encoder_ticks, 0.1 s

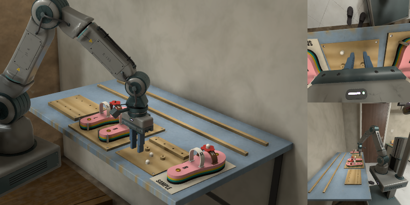R joints 69 23 4 111 -2 46 -52, 249 -421 41, 0 0 -100, 21 98 0, 26. Torso joints 393. Base. Camera -775 -1236 719, 75 55 -37, 60 -80 3
2831,2307,2088,3309,2030,2575,1451,26,393,0,0,2048

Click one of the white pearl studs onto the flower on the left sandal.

2864,2340,2099,3247,2022,2605,1432,26,394,0,0,2048
